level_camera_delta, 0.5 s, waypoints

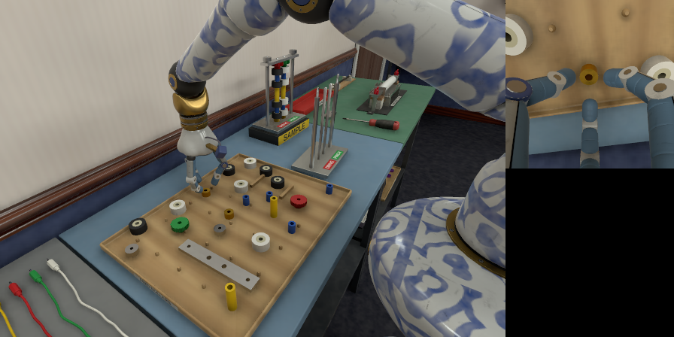R -135 394 587, 1 100 -1, -97 0 -22, 33, tips 0 -25 147, 21 12 146, -21 12 146. Base. Camera 1220, -2 52 85, 100 4 0

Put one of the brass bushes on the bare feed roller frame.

R500523501500500500499t500501500i500500500m501500500 B500500500
